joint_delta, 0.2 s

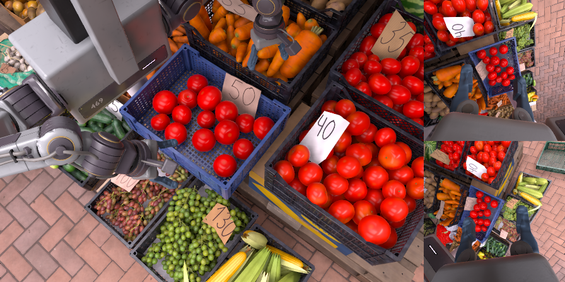R joints 143 42 66 125 42 -27 145, 341 -64 934, 20 53 -83, 72 -65 -24, 72. L joints 170 64 42 134 82 -35 128, 280 290 893, 14 -8 -99, -40 -91 2, 72. Torso joints 550. Base. Camera 640 -163 1671, -34 24 -91, 68 73 -6

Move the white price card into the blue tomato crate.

R501500499499501498498500 L499500501500498500502500 B492557470
